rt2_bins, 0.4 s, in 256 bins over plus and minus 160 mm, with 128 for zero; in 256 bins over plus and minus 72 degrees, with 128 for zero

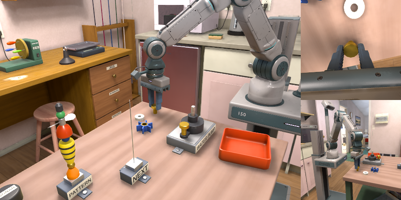R 479 -334 994, 0 -1 -100, -23 -97 1, 28. Base. Camera 1187 113 1395, -76 -50 -41, -54 84 -3

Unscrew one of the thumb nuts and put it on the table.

0 128 128 127 128 128 128 165 128 128 128
